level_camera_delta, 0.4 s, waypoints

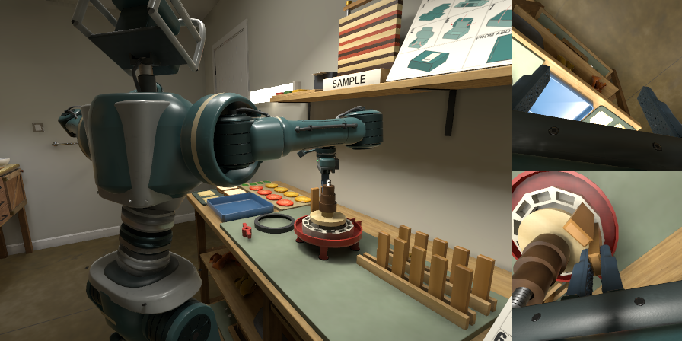R 241 267 931, 1 100 0, 10 0 99, 11. L -380 108 1062, 0 100 0, -82 0 57, 110. Base. Camera 461, 0 20 98, 100 2 0

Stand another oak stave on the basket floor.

R501504500500500499489 L500500500 B500500500
